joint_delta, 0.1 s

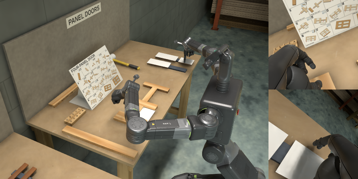R joints 93 70 -97 36 63 -66 64, 408 -822 45, 0 -1 -100, 0 -100 1, 96, tips 15 -12 123, 23 106 124, 7 106 126, -10 40 66, -21 39 59. L joints 96 37 -86 100 64 -65 75, 563 71 126, 1 -31 -95, -100 -2 0, 17, tips 15 -24 124, 15 -69 125, 6 -43 74, -10 -41 66, -22 -39 59. Torso joints 268. Base. Camera -62 1194 1100, 36 -74 -57, -90 -44 1

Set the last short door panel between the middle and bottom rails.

R474498502497509518511500i500500500m500499500r500501499l500500500 L500500500500500500500499t500500500i500500500m500500500r500500500l500500500 B500500500
